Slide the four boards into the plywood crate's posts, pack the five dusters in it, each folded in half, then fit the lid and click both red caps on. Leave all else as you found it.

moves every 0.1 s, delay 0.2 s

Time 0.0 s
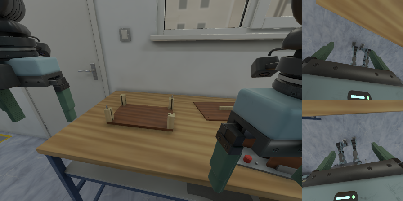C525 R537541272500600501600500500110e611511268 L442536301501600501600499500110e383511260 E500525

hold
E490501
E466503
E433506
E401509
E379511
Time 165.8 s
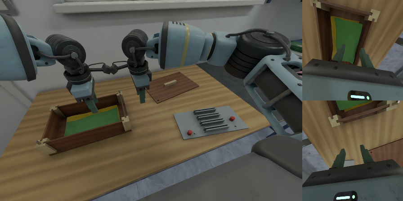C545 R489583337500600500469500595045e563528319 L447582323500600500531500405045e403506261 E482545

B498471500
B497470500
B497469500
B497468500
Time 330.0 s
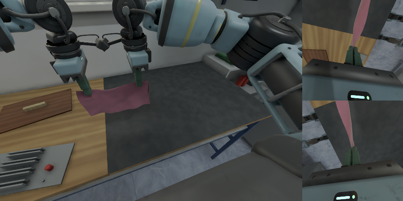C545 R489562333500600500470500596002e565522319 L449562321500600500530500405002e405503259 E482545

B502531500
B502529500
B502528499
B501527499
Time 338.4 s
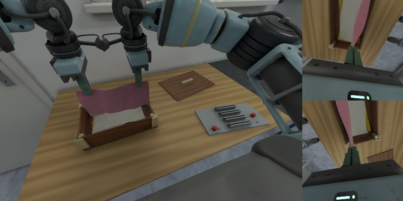C545 R489562333500600500470500595002e564522318 L449562321500600500530500405002e404503259 E482545

B501512500
B501510500
B501509500
B500507500
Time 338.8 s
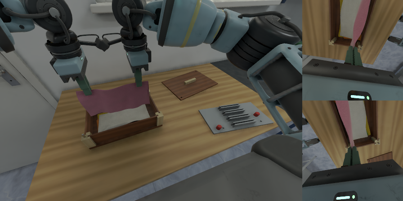C545 R489562333500600500470500595002e564522318 L449562321500600500530500405002e404503259 E482545

B500505500
B500503500
hold
hold
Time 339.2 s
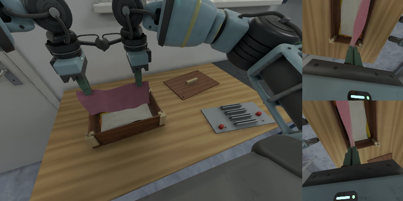C545 R489562333500600500470500595002e564522318 L449562321500600500530500405002e403503259 E482545

hold
hold
hold
hold
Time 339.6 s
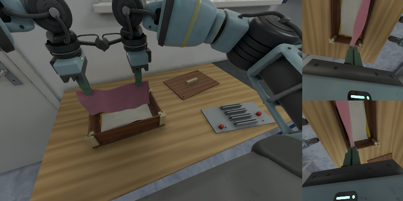C545 R489562333500600500470500595002e563522318 L449562321500600500530500405002e403503259 E482545

hold
hold
hold
hold
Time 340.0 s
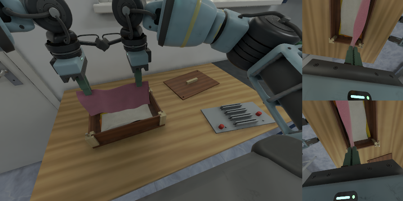C545 R489562333500600500470500595002e563522318 L449562321500600500530500405002e403503259 E482545

hold
hold
hold
hold
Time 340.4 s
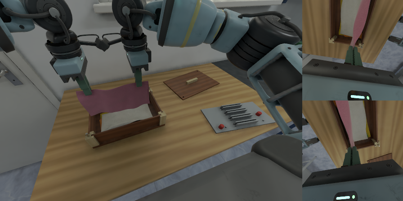C545 R489562333500600500470500595002e563522318 L449562321500600500530500405002e403503259 E482545

hold
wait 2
R503502498500499500500 L503502498
R506505496 L506505495500499500500
R509508495500498500500 L509507492500498500500
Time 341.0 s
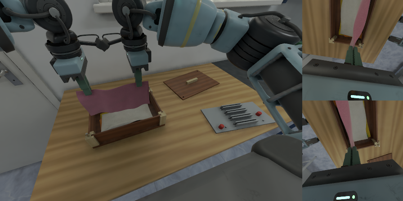C545 R489562333500600500470500595002e563522318 L449562321500600500530500405002e403503259 E482545

R511511495500497500500 L511508491500498500500
R509514495 L511511492500498500500
R507516496500499500500 L509514492500498500500
R504518498500499500500 L505517495
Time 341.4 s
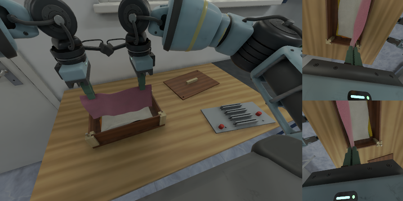C545 R493565331500600500467500594002e568523319 L453565317500600500532500405002e403502258 E482545

R501519499 L501519498
R500519499 L500520499
R500520499 L500520499
R499519501 L500519500
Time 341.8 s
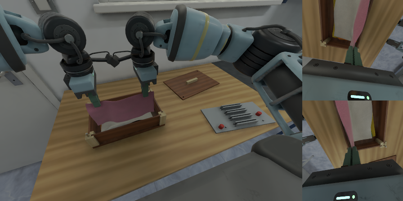C545 R495573330500600500466500594002e571527319 L455572315500600500534500406002e403504260 E482545

R499518504 L500519502
R497513510 L498516508
R495510514 L495512513
R494510516 L494510516
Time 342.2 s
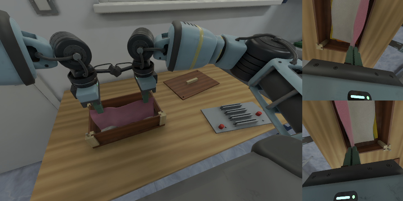C545 R494581330500600500466500594002e571532320 L455580315500600500534500406002e402508262 E482545

R494510516 L494511516
R494511515 L494511515
R494511514 L494511515
R495512514 L494512515
